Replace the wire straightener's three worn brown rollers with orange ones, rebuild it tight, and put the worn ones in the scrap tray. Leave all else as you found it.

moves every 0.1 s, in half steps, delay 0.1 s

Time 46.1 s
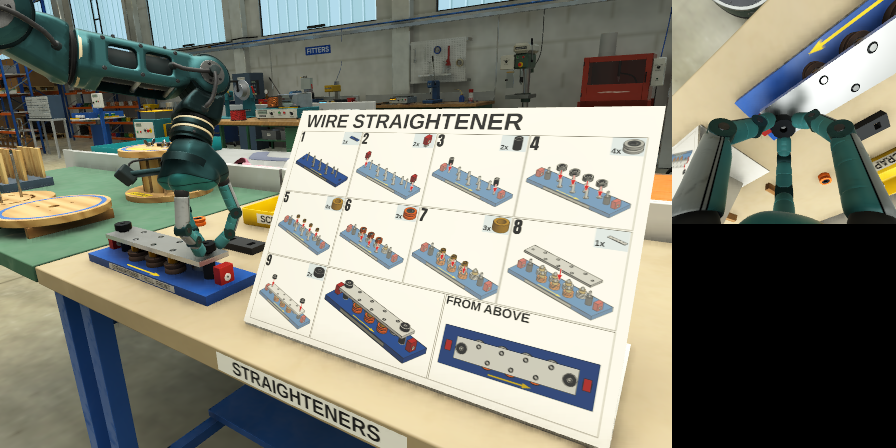C516 R442555424501600509514491599023t500480652i517510652m483510651e396474398

R502498498500380498500
R502498500500380498500
R502498500500382500500
R502498500500380500500
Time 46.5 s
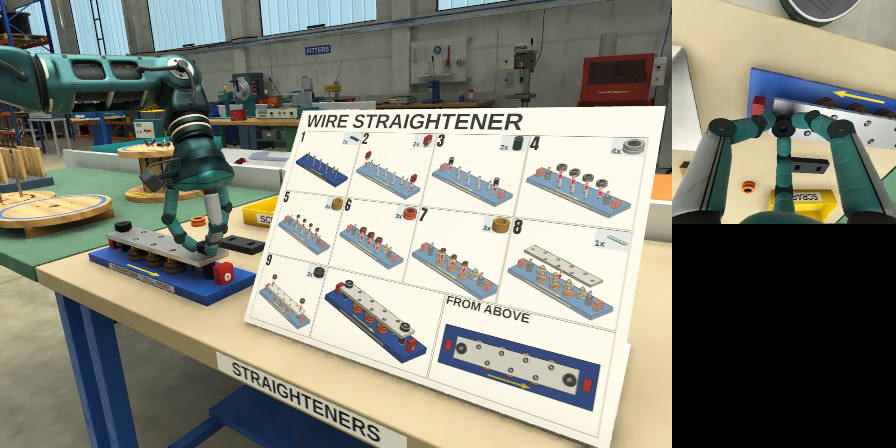C516 R442555424494600507436491577023t500480652i517510652m483510651e386485393

R500498500500380498500
R500498500502382498500
R500498500502384500500
R500498500500398500500
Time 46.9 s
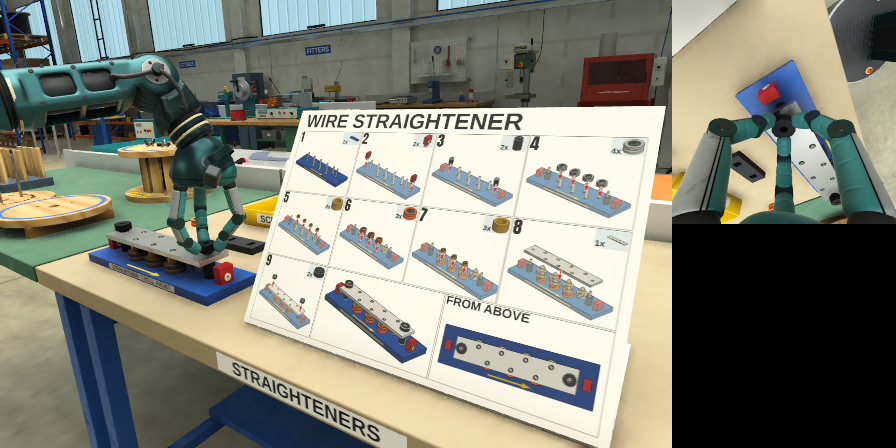C516 R442554424491600500400491504023t500480652i517510652m483510651e378492385

R500498500500420498500
R502498500502452498500
hold
hold
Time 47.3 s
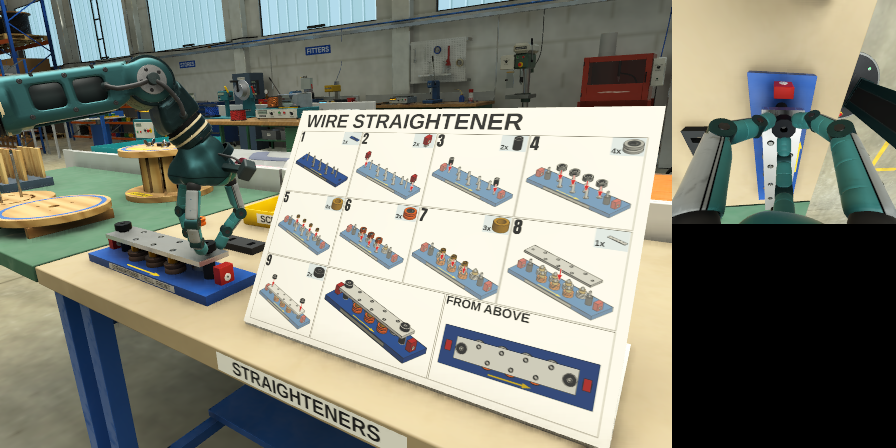C516 R443554424493600496410492457022t500480651i517510652m483510651e377494381

hold
Rt500511495i485491492m514491493
R500498500500506502500t500499500i499500500m501500500
R500498500498534502500i501500500m499500500
R500500498498566502500t500499500i501501500m499501500
R500500498500596500500t500499499i501501499m499501499
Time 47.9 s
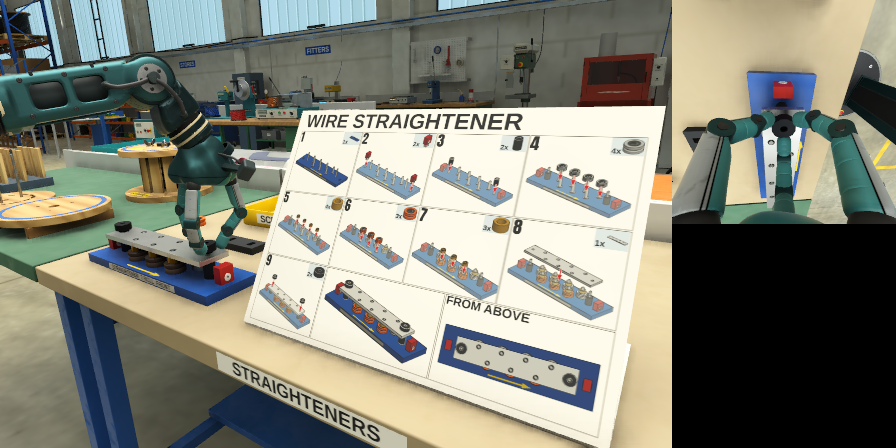C516 R443554424492600497407491465026t500478652i518510653m481511652e377494381

R498500498500616500500t500498499i502501499m499501499
R498500500498626500500t500496499i503502499m498501499
R500500500498628500500t500498500
R500500500498628500500t500499501i503502501
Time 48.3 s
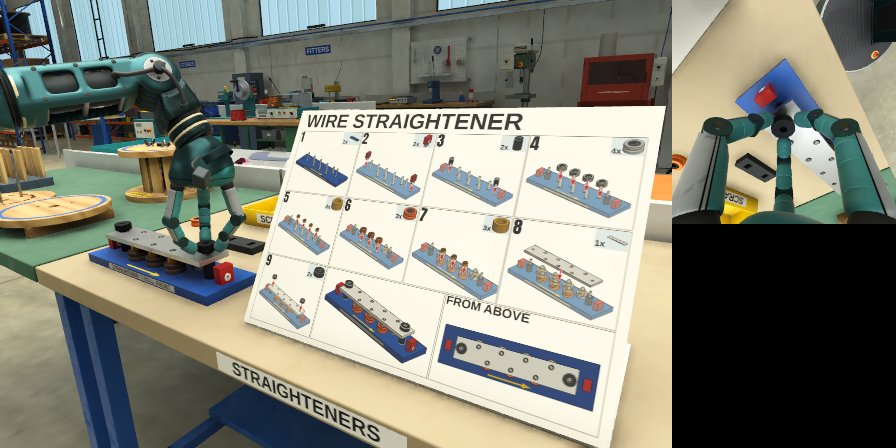C516 R442554424492600504408491539031t500476651i520512652m479512652e380491387

R500500500500628500500t500499501m498501501
R500500500500626500500
R500500498500626502500
R498498500500626502500t500499500
